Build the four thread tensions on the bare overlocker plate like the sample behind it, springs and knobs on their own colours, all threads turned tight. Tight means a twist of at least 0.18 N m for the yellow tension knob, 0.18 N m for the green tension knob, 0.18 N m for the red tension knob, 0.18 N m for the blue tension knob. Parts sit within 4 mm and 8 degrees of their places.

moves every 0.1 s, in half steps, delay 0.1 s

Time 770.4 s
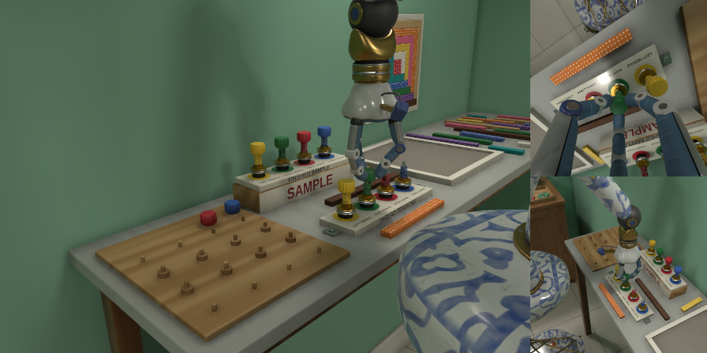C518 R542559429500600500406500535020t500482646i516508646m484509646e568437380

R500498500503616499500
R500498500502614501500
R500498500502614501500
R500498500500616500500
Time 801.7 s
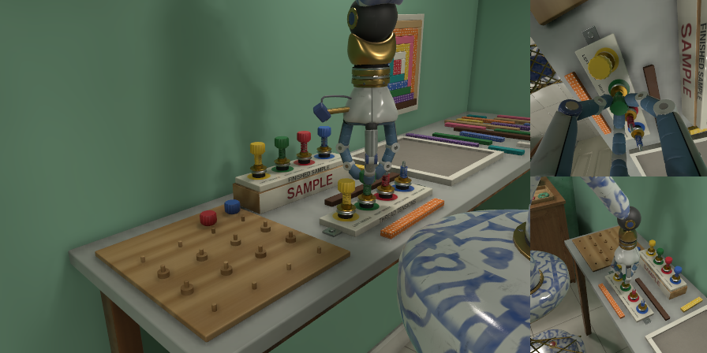C518 R542561429500600500520500598020t500482645i517509646m485510645e560437378

R500498500500558500500m522484485
R500498500500558500500
R497498501500558500500i474489484m521484485
R497498501501558498500
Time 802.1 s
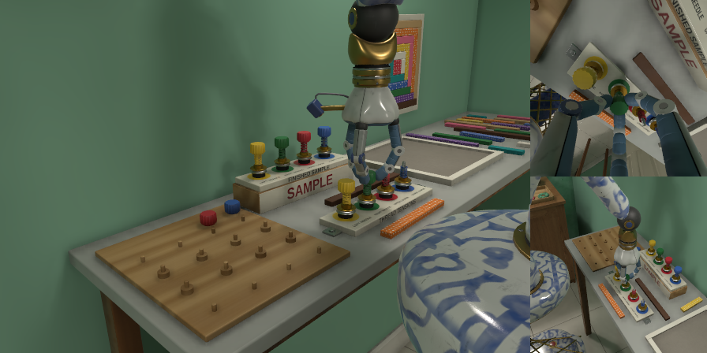C518 R542561429500600500558500582020t500482645i517508646m486510645e557437377

R499498502501558498500
R499498502502554501500
R499498502502540501500
R499498502500528500500i473490484m520482485
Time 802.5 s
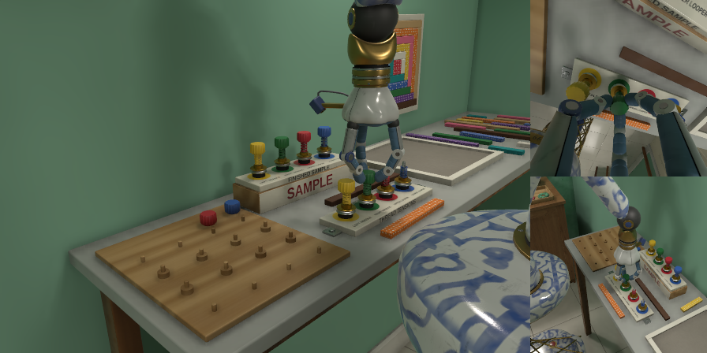C518 R542561429500600500584500553020t500482645i517508646m486510645e555438376

R499498502500522500500
R500500500500492500500
hold
hold
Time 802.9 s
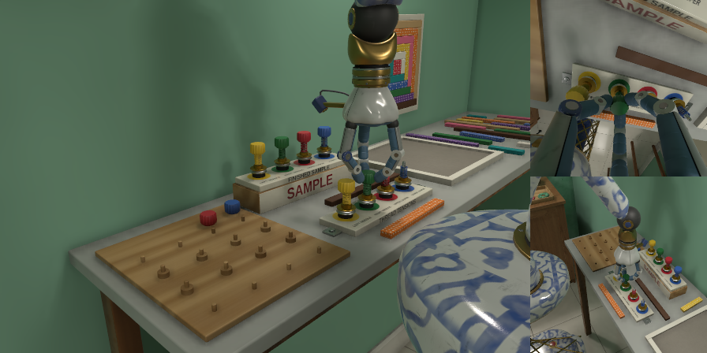C518 R542561429500600500587500550020t500482645i517508646m486510645e554438375

hold
hold
R500500500500510500500
R499500502500520500500t501518490i473490484m520481485
R499498502500526500500
